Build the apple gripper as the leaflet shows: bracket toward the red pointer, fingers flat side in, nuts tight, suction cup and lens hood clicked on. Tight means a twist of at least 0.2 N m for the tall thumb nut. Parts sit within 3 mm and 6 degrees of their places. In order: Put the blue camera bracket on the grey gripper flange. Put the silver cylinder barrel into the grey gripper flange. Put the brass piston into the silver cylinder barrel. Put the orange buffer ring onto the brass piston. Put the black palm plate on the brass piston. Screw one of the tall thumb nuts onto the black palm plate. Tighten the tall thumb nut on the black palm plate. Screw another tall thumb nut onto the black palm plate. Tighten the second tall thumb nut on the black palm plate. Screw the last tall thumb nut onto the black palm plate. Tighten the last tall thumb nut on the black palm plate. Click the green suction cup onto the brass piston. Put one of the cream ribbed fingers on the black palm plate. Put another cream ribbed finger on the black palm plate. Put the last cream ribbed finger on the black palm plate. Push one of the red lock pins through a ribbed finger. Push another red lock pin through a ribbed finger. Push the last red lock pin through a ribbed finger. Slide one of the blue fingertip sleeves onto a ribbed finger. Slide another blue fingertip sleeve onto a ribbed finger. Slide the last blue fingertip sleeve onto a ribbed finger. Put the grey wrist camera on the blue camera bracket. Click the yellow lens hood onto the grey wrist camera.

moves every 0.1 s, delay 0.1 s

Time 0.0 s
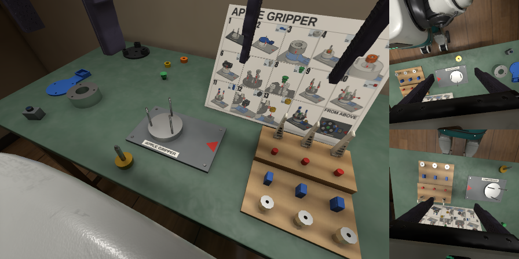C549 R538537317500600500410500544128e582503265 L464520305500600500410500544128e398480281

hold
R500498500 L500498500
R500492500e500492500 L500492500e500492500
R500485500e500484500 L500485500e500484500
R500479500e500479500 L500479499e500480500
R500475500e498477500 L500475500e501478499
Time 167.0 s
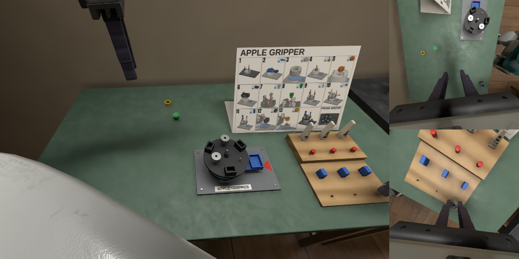C549 R635617299500600500589500545023e627534226 L463554342500600500526500404039e399515313

R491474501499492500500
R481475503499483500500
R468479505500471500500
R461484506500464500500
R459488506499463500500
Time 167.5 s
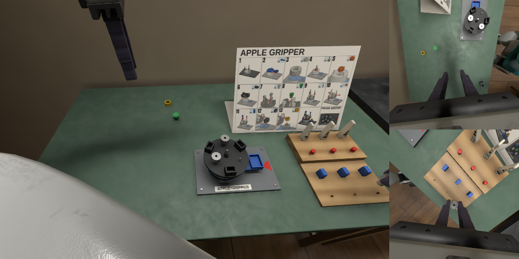C549 R624605301501600501569499573023e627529225 L463554342500600500526500404039e399515314

R458491506499463501500e495493512
R458492506499462501500e495494511
R459492506500462501500e494495514
R459492506500463501500
R459492507500463501500
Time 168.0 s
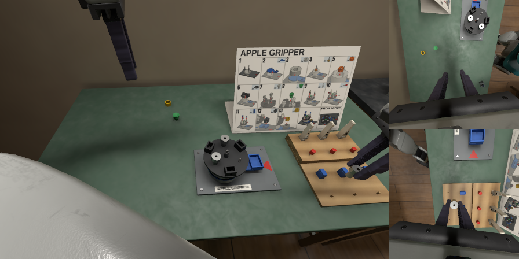C549 R602600304500600500503500600023e624526232 L463554342500600500526500404039e400515314

R458492507500462500500
R458492506500462500500
R459492506500463500500
R459492506499463501500
R459492506499462501500e484494522
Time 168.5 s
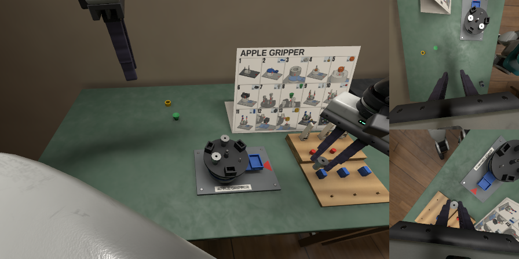C549 R578595307500600500436500577023e618524242 L463554342500600500526500404039e399515314

R459492507500462501500
R459492507501463500500
R459492506500463500500
R459492506500462501500
R459493506500462501500
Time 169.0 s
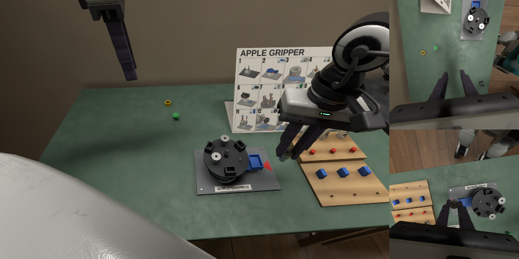C549 R556591310500600499401500514023e608522255 L463554342500600500526500404039e399515314

R459494506500463500500
R461498506500465500500
R464503506501467501500e476501517
R473511505501475501500
R487518502501487500500
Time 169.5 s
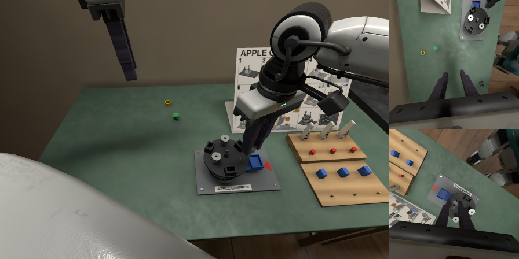C549 R534590313500600499414500450023e594522266 L463554342500600500526500404039e400515313

R496516500
R500508500
hold
R500500500
hold
R500501500
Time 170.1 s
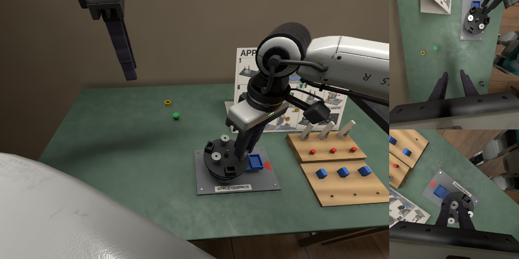C549 R532595314500600500417500444023e592525268 L463554342500600500526500404039e400515314

R500503501
R500505501499499500500
R500506500
R500504500500500500500
hold
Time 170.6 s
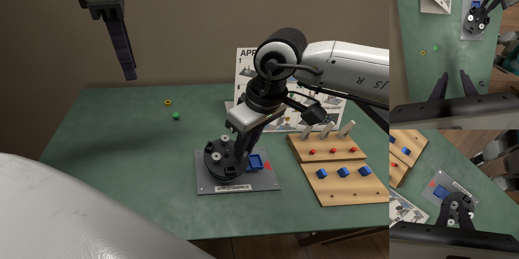C549 R532597314500600499418500443023e591526268 L463554342500600500526500404039e400515313

hold
R500503500
R500506500
R500506500
R500504500
R500503500
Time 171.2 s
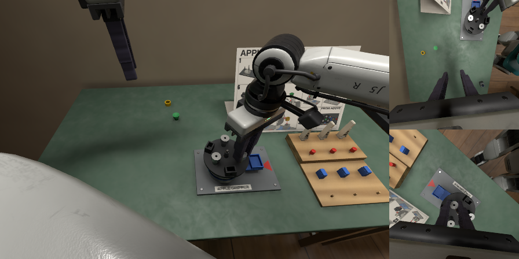C549 R532599314500600499417500444023e592527268 L463554342500600500526500404039e399515313

hold
hold
R501501500500523500500
R501501500500546500500
R500501500500553500500
R500501499500553500500
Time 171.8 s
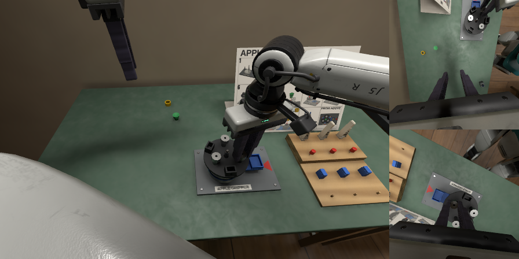C549 R532600314500600500403500475023e592527268 L463554342500600500526500404039e400515314

R500501499500553500500e499494500
R500501499500553500500
R500501500500553499500
R500501500500554499500
R500501500500554500500
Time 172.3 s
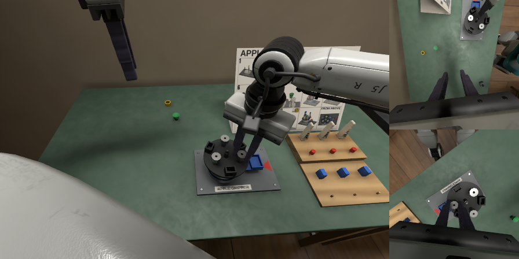C549 R532600314500600500421500561023e591525268 L463554342500600500526500404039e399515314

R500501500500553500500
R500501500500553500500e497491500
R500501500500553500500
R500501500500553500500
R500501500500554500500
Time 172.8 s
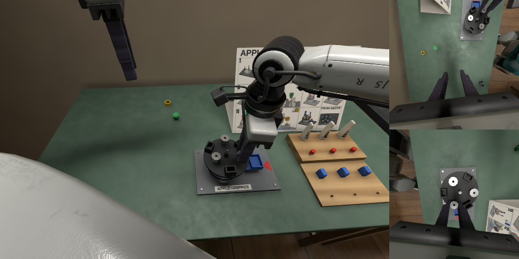C549 R533600314500600500521500598023e591521268 L463554342500600500526500404039e400515314

R500501500499554500500
R500501500499553500500
R500501500500553500500
R500501500500554500500
R500501500499554500500
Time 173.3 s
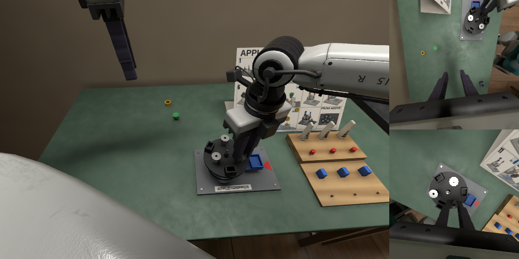C549 R532600314500600500594500533023e590518267 L463554342500600500526500404039e400515314

R500501500499553500500e495490500
R500501500500553500500
R500501500500553499500
R500501500499553499500
R501501500500554500500
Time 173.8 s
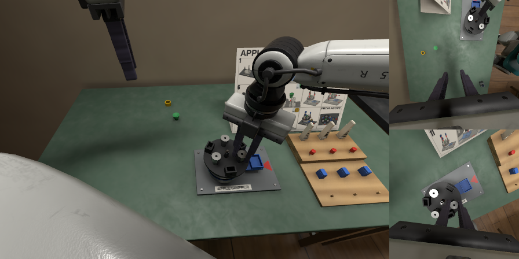C549 R532600314500600500577500436023e588513267 L463554342500600500526500404039e400515314

R501501500500554500500
R501501500499553499500
R501501500499553499500
R501501500499550500500
R501501500499531500500
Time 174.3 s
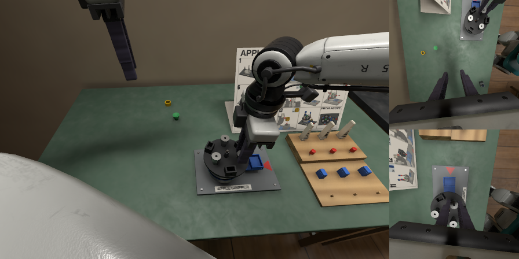C549 R532600314500600500486500401023e585508267 L463554342500600500526500404039e400515314

hold
hold
hold
R501501500499500500514
R501501500499500500510
hold
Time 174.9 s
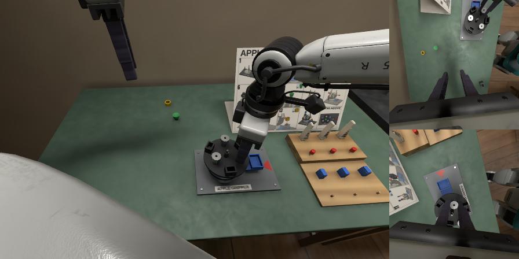C549 R532600314500600500459500409023e585507266 L463554342500600500526500404039e400515314

R500500500
R499499500500487500500
R499499500500465500500
R500500500500450500500
R501500500500445500500
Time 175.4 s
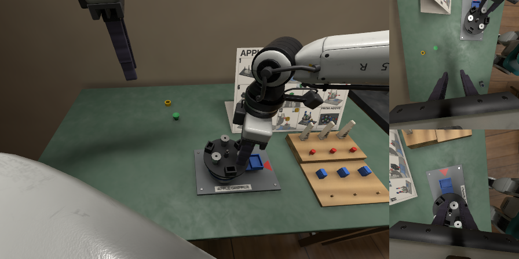C549 R532600314500600499483499401033e585509267 L463554342500600500526500404039e400515314

R500500500501444500500e505507500
R500500500501445500500
R500500500500445500500
R500500500499445500500
R500500500500445500500
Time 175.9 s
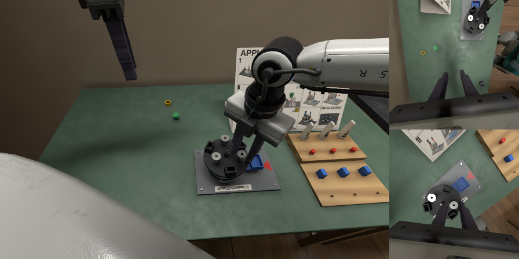C549 R533600314500600500577500437033e588514267 L463554342500600500526500404039e400515314

R500500500500445501500
R499501500500445501500
R500500501500445500500
R500500500500445500500
R500500500500445500500e502505500
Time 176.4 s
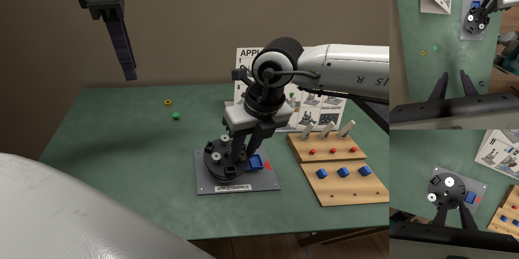C549 R532600314500600500593500536033e590519268 L463554342500600500526500404039e399515313

R500500500500445500500
R500500500500445500500
R500501500500445500500
R500500500500445500500
R500500500500445500500
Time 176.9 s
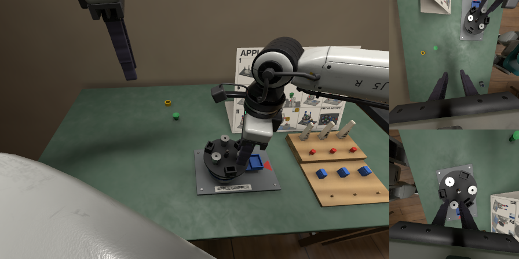C549 R533600314500600500514500599033e591523268 L463554342500600500526500404039e400515314

R500500499499445500500e501504500
R500500500499445500500
R499500500500445500500
R500500500500444500500
R500500500500444500500
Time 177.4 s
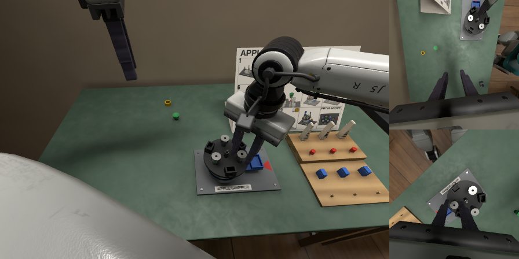C549 R532600314500600500421500561033e591525268 L463554342500600500526500404039e399515313

R500500500500445500500
R500500500500445500500e500501500
R500500500500458500500
R500500500500480500500
hold
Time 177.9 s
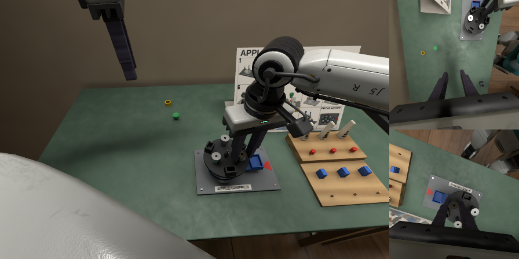C549 R532600314500600500405500468033e592527268 L463554342500600500526500404039e399515314

hold
R500500500500501500467
hold
R500500500500500500500
hold
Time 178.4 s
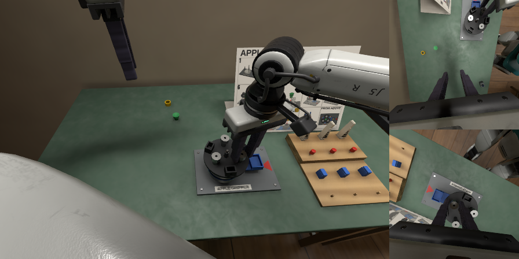C549 R532600314500600500407500464033e592527268 L463554342500600500526500404039e400515314

hold
hold
R500500500500504500500
R500500500500522500500
R500500500500541500500
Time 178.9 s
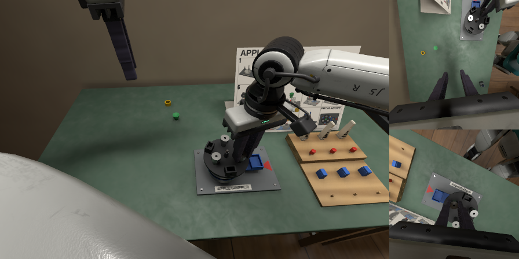C549 R532600314500600500406500466023e592527268 L463554342500600500526500404039e400515314

R500500500500549500500
R500500500500551500500
R500500500500551500500
R501500500500551500500e497493501
R501500500500551500500
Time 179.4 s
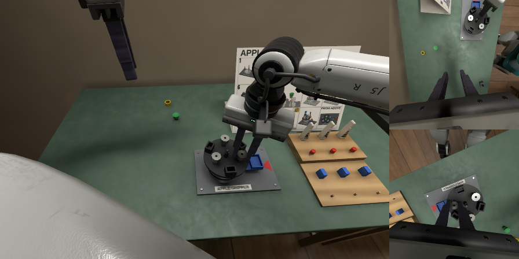C549 R532600314500600500414500552023e592526268 L463554342500600500526500404039e400515314

R501500500500551500500
R501500500500552500500
R501500500500552500500
R501501500499551500500
R501501500499551500500
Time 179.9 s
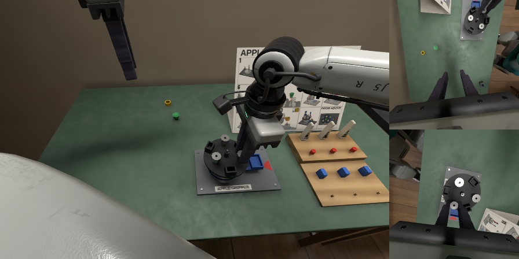C549 R532600314500600500496500600023e591523268 L463554342500600500526500404039e400515313

R501501500500551500500e497491500
R501501500500551500500
R501501499499551500500
R501501499499552500500
R501501499499552500500
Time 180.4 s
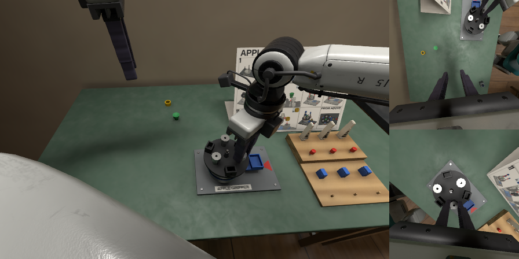C549 R532600314500600500581500559023e590519268 L463554342500600500526500404039e400515314

R501501499499551500500
R500501499499551500500
R500501499499551500500
R500501499500551500500
R500501499500551500500e495488499
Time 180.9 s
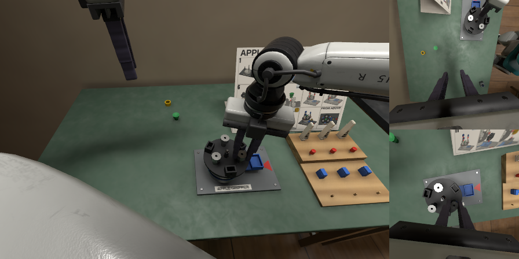C549 R532600314500600500594500466023e589516267 L463554342500600500526500404039e400515314

R500501499499551500500
R500501499499551500500
R500501499500551500500
R500501500500551500500
R500501500500551500500
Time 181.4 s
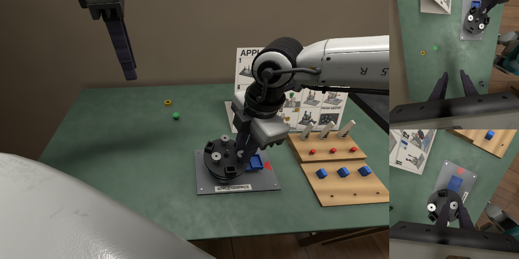C549 R533600314500600500524500403023e586510267 L463554342500600500526500404039e400515313

R500501500500548500500
R500501500500530500500
hold
R500501500500501500500
hold
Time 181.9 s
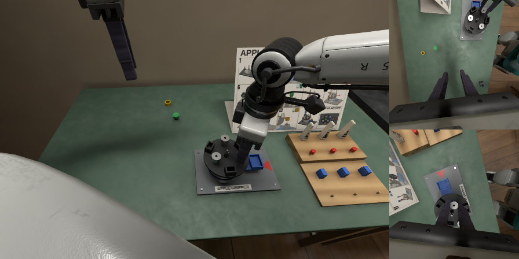C549 R533600314500600500459500409023e584507266 L463554342500600500526500404039e400515314

R500501500500500500514
R500501500500500500510
hold
R500500500500499500500
hold
